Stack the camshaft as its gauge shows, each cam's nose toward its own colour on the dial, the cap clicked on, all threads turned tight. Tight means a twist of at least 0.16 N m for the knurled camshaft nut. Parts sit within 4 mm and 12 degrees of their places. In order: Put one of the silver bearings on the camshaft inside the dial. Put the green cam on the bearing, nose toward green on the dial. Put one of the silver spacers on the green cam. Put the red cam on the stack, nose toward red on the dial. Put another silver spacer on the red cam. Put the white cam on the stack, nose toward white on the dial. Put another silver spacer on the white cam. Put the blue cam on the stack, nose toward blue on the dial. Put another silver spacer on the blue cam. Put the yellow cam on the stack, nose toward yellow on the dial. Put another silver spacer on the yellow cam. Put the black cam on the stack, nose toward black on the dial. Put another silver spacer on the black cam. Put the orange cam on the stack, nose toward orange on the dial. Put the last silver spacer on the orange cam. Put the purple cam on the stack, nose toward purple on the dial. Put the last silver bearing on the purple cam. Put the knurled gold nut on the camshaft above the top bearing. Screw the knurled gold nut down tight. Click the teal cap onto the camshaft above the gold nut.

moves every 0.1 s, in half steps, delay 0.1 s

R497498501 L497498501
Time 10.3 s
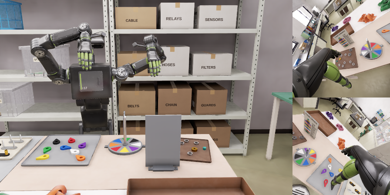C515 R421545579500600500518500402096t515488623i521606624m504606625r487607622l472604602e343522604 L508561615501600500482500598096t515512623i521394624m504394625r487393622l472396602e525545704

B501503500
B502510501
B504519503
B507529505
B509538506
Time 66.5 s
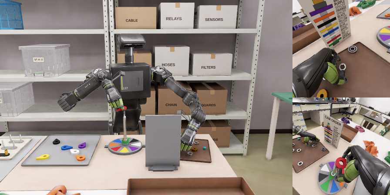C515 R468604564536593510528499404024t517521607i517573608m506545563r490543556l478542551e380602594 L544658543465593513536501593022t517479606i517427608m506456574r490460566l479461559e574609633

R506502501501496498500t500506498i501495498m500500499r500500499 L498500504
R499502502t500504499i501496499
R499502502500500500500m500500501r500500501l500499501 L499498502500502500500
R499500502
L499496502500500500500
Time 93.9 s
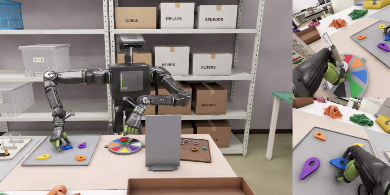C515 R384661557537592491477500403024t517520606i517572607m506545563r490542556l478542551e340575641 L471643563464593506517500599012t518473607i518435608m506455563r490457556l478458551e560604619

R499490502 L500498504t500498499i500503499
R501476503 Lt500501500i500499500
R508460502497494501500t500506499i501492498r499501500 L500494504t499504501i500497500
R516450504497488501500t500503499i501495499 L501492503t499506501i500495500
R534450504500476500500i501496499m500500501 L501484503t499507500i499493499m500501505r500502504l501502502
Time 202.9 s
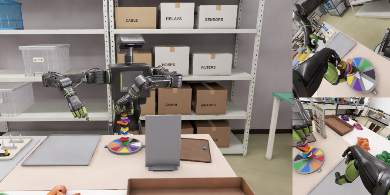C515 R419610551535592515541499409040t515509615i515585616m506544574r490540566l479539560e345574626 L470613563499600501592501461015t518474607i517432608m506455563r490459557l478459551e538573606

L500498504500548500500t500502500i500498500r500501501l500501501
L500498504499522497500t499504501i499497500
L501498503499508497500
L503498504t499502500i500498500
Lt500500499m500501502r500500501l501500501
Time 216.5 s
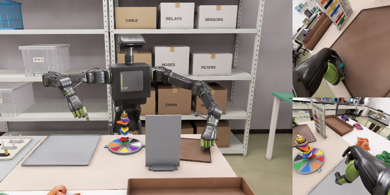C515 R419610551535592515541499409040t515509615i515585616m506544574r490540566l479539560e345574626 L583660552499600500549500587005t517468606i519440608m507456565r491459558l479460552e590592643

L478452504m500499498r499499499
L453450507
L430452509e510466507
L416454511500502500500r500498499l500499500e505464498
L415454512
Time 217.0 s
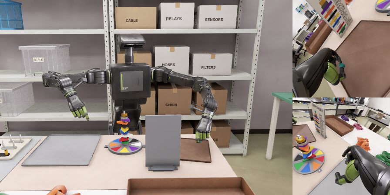C515 R419610551535592515541499409040t515509615i515585616m506544574r490540566l479539560e345574626 L574648552500600500549501587005t517468606i519440608m507455563r490458557l478459551e593585645

L413452511
L413452511
L413454511
L415454512
L413452511e488472476
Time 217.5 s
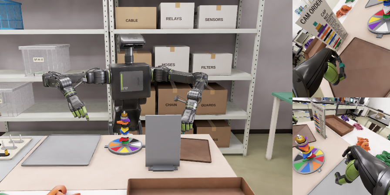C515 R419610551535592515541499409040t515509615i515585616m506544574r490540566l479539560e345574626 L551636554500600500550500587005t517468606i519440608m507455563r490457556l478458551e593578644

L413452511e480468469
L415454512
L415454512
L415452512
L415452512
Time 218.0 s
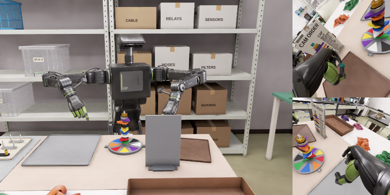C515 R419610551535592515541499409040t515509615i515585616m506544574r490540566l479539560e345574626 L527624557500600499549501587005t517468606i519440608m507455563r490457556l478458551e588571636

L413452511e460470459
L415454512500502500500e456466459
L415454512e456464464
L415454512
L415454512
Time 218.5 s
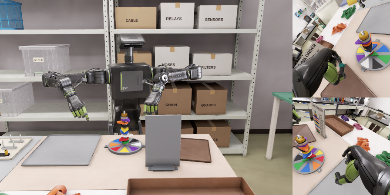C515 R419610551535592515541499409040t515509615i515585616m506544574r490540566l479539560e345574626 L503612559500600499550501587005t517468606i519440608m507455563r490457556l478458551e577562626

L415458512
L413470511
L410482512e432480465
L422492511e440480473
L441500510
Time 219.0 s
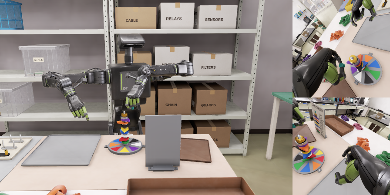C515 R419610551535592515541499409040t515509615i515585616m506544574r490540566l479539560e345574626 L479603561500600499550501587005t517468606i519440608m507455563r490457556l478458551e561555616

L468502506
L491502504
hold
L504500502
Lt501493497
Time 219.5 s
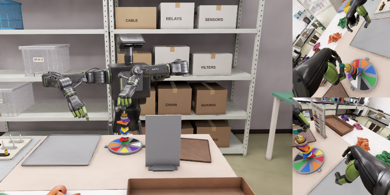C515 R419610551535592515541499409040t515509615i515585616m506544574r490540566l479539560e345574626 L470603562500600499550501587005t517468606i519440608m507455563r490457556l478458551e554554613

hold
hold
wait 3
L503498504
L504498505
hold
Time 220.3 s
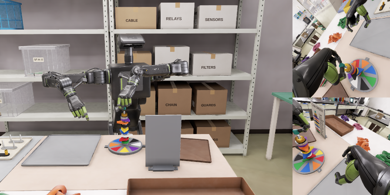C515 R419610551535592515541499409040t515509615i515585616m506544574r490540566l479539560e345574626 L470603562499600499550501587005t518468606i519440608m507455563r490457556l478458551e554554613

hold
hold
L501500503
L501504503
L501506503
L501508503
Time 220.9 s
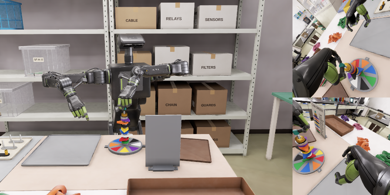C515 R419610551535592515541499409040t515509615i515585616m506544574r490540566l479539560e345574626 L471604562500600499550501587005t518468606i519440608m507455563r490457556l478458551e554555613

L501508503
L502508501
L502508501
L502508501
L501510503
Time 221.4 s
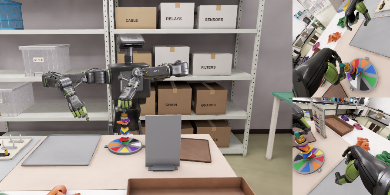C515 R419610551535592515541499409040t515509615i515585616m506544574r490540566l479539560e345574626 L470607562500600499550501587005t518468606i519440608m507455563r490457556l478458551e554556613

L501506503
L501504503
hold
hold
L501502503t502488494i502513492
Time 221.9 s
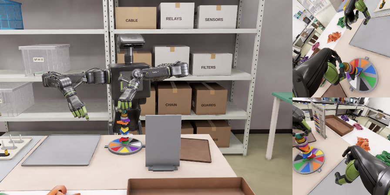C515 R419610551535592515541499409040t515509615i515585616m506544574r490540566l479539560e345574626 L470608562499600499550501587005t518468606i519440608m507455563r490457556l478458551e554557612

L501504503500502500500t503484492i503516490
L501506503i503517490
L501510503t502483491
L501512503
L501514503
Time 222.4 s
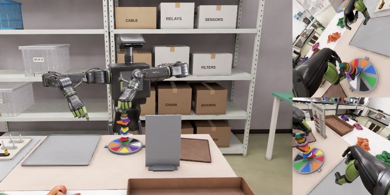C515 R419610551535592515541499409040t515509615i515585616m506544574r490540566l479539560e345574626 L470608562499600499551502586005t518468606i518440607m507455563r490457556l478458551e554557612

hold
L503514504
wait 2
L501508503
L501504503
L501498503
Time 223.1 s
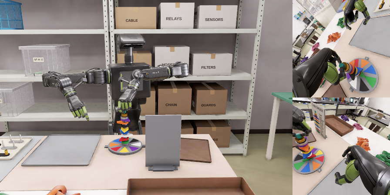C515 R419610551535592515541499409040t515509615i515585616m506544574r490540566l479539560e345574626 L470609562499600499551501586005t518468606i518440607m507455563r490457556l478458551e554558612

L501494503
hold
hold
L501494503
L501492503
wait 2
L503492504t501491496i502509495
L503490504t500500499i500501500
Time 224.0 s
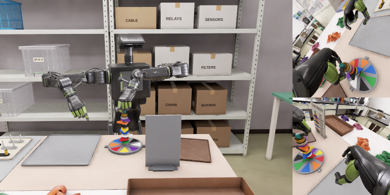C515 R419610551535592515541499409040t515509615i515585616m506544574r490540566l479539560e345574626 L470608562500600499551501586005t518468607i518440608m507455563r490457556l478458551e554557612

L501490503t500503501i500498500
L501490503t500505501i499496500
L503488504t500507501i499492499m500501503r500501502l500501501
L505484503t499504500m500501507r500500504l500500503
L517478493t499501499m500502507r500501504l500501503
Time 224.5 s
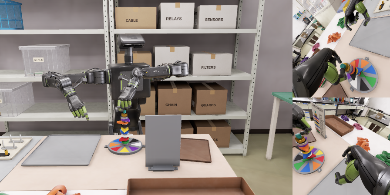C515 R419610551535592515541499409040t515509615i515585616m506544574r490540566l479539560e345574626 L470606562499600499551501586012t518473608i518436608m507455563r490457556l478458551e554556613

L532476485t498504499i499495500m500501507r500503504l501502506
L557482485t498513504i498485507m500500505r500503504
L578490489t497513507i498484509r500501504l500500503e550500526
L586498508t498511507r500499503l500500502
L586500529t498505504r500500502
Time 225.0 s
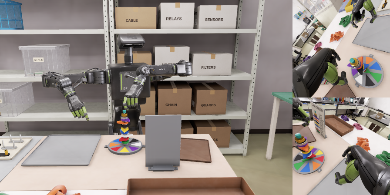C515 R419610551535592515541499409040t515509615i515585616m506544574r490540566l479539560e345574626 L481602559499600499551501586031t516484611i515420614m507457573r490460563l479460558e562556617

L585502540t500504502r500500502
L584500541
L584502541l501500501e565506561
L584502541
L583506540
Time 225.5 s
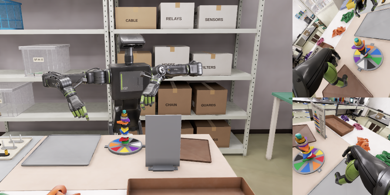C515 R419610551535592515541499409040t515509615i515585616m506544574r490540566l479539560e345574626 L507603569499600499551501586040t515491615i515416616m507456574r490460566l479461559e585559635

L577514538
L554530526
L528538515
L511530506
L502512501
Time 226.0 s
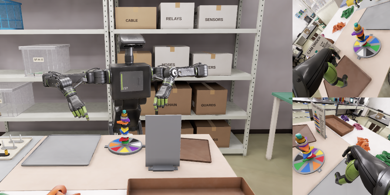C515 R419610551535592515541499409040t515509615i515585616m506544574r490540566l479539560e345574626 L521609576500600499551501586040t515491615i515416616m507456574r490460566l479460560e593564645

L501502503
L501500503
hold
hold
hold
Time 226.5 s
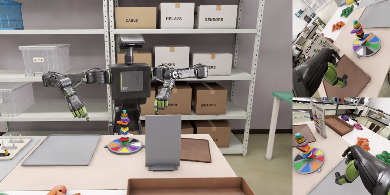C515 R419610551535592515541499409040t515509615i515585616m506544574r490540566l479539560e345574626 L521611575500600499551501586040t515491615i515416616m507456574r490460566l479460560e593565645

hold
hold
hold
hold
hold
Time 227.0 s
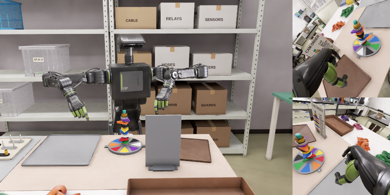C515 R419610551535592515541499409040t515509615i515585616m506544574r490540566l479539560e345574626 L521611575500600499551501586040t515491615i515416616m507456574r490460566l479460560e593565645

done
